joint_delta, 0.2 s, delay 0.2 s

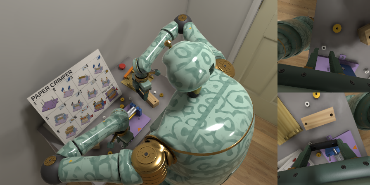R joints 112 33 -112 124 115 -86 42, 387 -118 114, 0 -1 -100, -95 32 -1, 72. L joints 85 41 -100 139 100 -104 42, 301 139 54, 0 0 -100, 100 0 0, 30. Torso joints 285. Base. Camera -37 448 996, 39 -50 -78, -78 -62 1

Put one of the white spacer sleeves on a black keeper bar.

R503398549466548477402489 L501499501499502500499500 B500500500
